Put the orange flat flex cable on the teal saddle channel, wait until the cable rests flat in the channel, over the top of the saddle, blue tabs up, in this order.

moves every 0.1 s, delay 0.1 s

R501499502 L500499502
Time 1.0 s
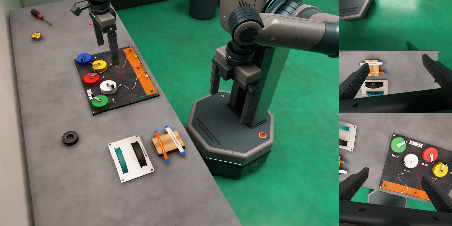C547 R443671484500600500449500586128e471616564 L544661406500600500551500414128e627610417

L495502503500505500500
L487508506500513500500
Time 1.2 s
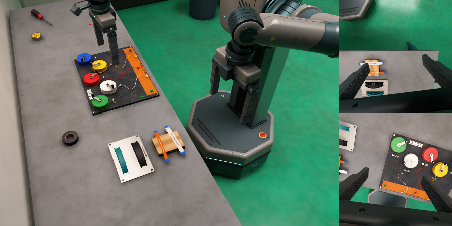C547 R443671484500600500449500586128e471616564 L544661406500600500551500414128e627610417

L478513508500520500500
L473517510500523500500
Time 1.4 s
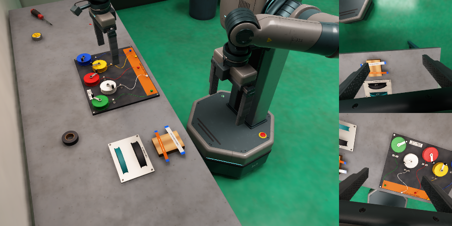C547 R443671484500600500449500586128e471616564 L540664407500600500540500408128e623611417

L471519510500524500500
L470520511500524501500e472502499
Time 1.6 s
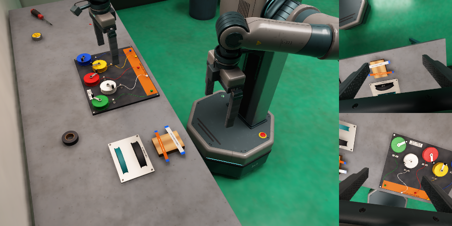C547 R443671484500600500449500586128e471616564 L535667409501600501526500403128e618611417

L470521511500524501500
L471521511499524501500
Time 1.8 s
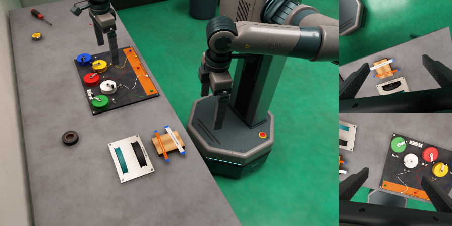C547 R443671484500600500449500586128e471616564 L531670410500600501515501401128e616611416

L471521510499524501500
L471521510500524501500
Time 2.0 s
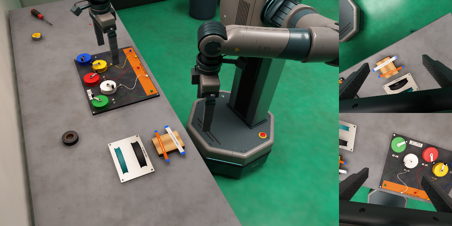C547 R443671484500600500449500586128e471616564 L524675412500600500497500400128e609612416

L471522510500524500500
L472523510500524500500e469508502
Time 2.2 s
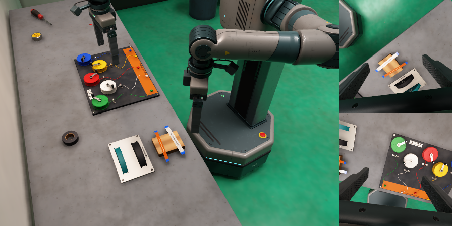C547 R443671484500600500449500586128e471616564 L519679413500600500482500402128e604614416

L472524510500524500500e470508503
L473524510500524501460
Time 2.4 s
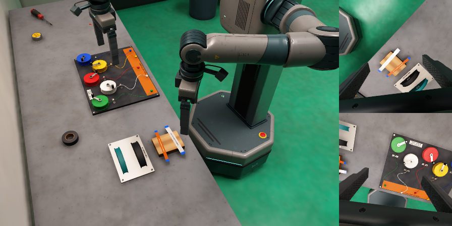C547 R443671484500600500449500586128e471616564 L515682415501600500471501404128e601614417

L473524510500524501460
L475525509500524501460
